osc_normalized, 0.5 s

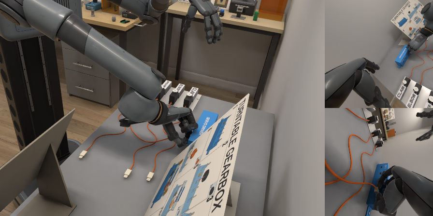R 692 114 32, 59 25 -77, -25 96 12, 4, tips 16 30 108, 25 57 109, 6 45 63, -14 43 56. L 492 354 245, 0 0 -100, -100 0 0, 96, tips 17 13 122, 29 -106 123, 6 -107 125, -18 -107 121. Base. Camera 1064 -432 564, -56 62 -55, 71 70 8

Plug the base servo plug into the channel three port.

[-0.061, -0.041, 0.108, 0.000, 0.000, -0.035, 0.72, 0.007, -0.021, 0.000, 0.008, 0.045, 0.000, 0.000, -0.001, 0.043, 0.000, -0.004, 0.037, 0.000, 0.000, 0.000, 0.000, 0.000, 0.000, -1.00, 0.000, 0.000, 0.000, 0.000, 0.000, 0.000, 0.000, 0.000, 0.000, 0.000, 0.000, 0.000, 0.000, 0.000, 0.000]
